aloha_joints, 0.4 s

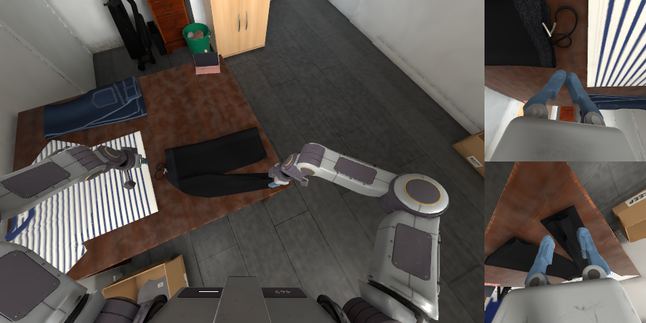R joints 92 35 72 99 59 -5 -111, 390 -123 682, 2 27 -96, -100 8 0, 36. L joints 135 39 1 98 16 -13 -43, 447 387 735, 34 -2 -94, 7 100 0, 0. Torso joints 307. Base. Head 0 69. Camera 216 0 1324, 36 0 -93, 0 -100 0
[2.364, 0.677, 0.020, 1.704, 0.280, -0.227, -0.746, 0.00, 1.608, 0.611, 1.263, 1.732, 1.028, -0.081, -1.936, 0.50, 0.307, 0.000, 0.000, 0.000, 0.001, 1.200]

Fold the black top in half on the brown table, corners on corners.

[2.361, 0.678, 0.021, 1.703, 0.278, -0.226, -0.746, 0.00, 1.521, 0.547, 1.219, 1.611, 0.970, -0.096, -2.159, 0.50, 0.308, 0.000, 0.000, 0.000, 0.002, 1.200]
